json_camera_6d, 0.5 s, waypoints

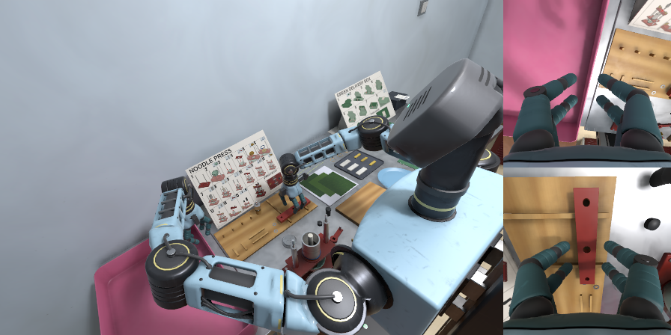R 178 160 1019, 18 77 61, 56 43 -71, 46, tips 18 -31 131, 19 31 131, -19 31 131, -19 -31 131. L -186 235 837, 17 77 61, 70 -53 48, 28, tips 18 22 131, 19 -22 131, -19 -23 131, -19 23 131. Base. Camera 832, -17 -78 -61
{"right": {"position": [0.178, 0.160, 1.019], "rotation": [0.809, -0.467, 0.356, 0.559, 0.427, -0.711], "gripper": 0.046, "thumb": [0.018, -0.031, 0.131], "index": [0.019, 0.031, 0.131], "middle": [-0.019, 0.031, 0.131], "ring": [-0.019, -0.031, 0.131]}, "left": {"position": [-0.186, 0.235, 0.837], "rotation": [-0.697, -0.340, 0.631, 0.695, -0.534, 0.481], "gripper": 0.028, "thumb": [0.018, 0.022, 0.131], "index": [0.019, -0.022, 0.131], "middle": [-0.019, -0.023, 0.131], "ring": [-0.019, 0.023, 0.131]}, "base": [0.000, 0.000, 0.000]}

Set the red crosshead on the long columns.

{"right": {"position": [0.184, 0.181, 1.039], "rotation": [0.809, -0.467, 0.356, 0.560, 0.429, -0.709], "gripper": 0.047, "thumb": [0.018, -0.032, 0.130], "index": [0.019, 0.032, 0.131], "middle": [-0.019, 0.031, 0.131], "ring": [-0.019, -0.031, 0.131]}, "left": {"position": [-0.186, 0.236, 0.837], "rotation": [-0.697, -0.340, 0.631, 0.696, -0.533, 0.482], "gripper": 0.029, "thumb": [0.018, 0.022, 0.131], "index": [0.019, -0.022, 0.131], "middle": [-0.019, -0.022, 0.131], "ring": [-0.019, 0.023, 0.131]}, "base": [0.000, 0.000, 0.000]}
